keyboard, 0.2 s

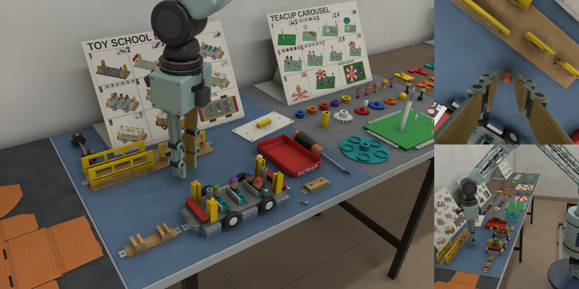R -69 536 756, 0 100 0, 49 0 87, 33. Base. Camera 579, 1 54 84, 100 -2 0

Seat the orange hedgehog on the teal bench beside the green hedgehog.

> r13 q2
